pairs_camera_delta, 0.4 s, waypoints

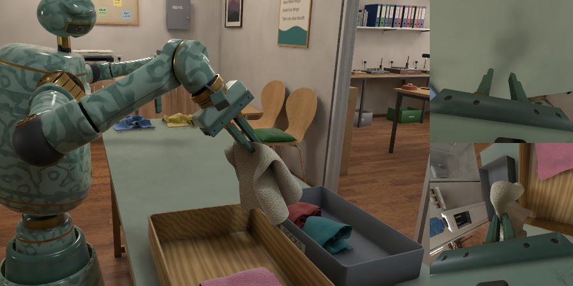R 74 2 766, 61 72 32, -70 69 -19, 8. L -251 -147 1724, 9 100 -5, 31 -7 -95, 34. Base. Camera 469, 2 -96 -28

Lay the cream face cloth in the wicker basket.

R: position x=-38 y=+104 z=+17 rotation rx=-0.9 ry=+0.3 rz=+1.8 grip=-2 | L: position x=+0 y=+0 z=+0 | base forward=+0 left=+0 turn_left=+0.0
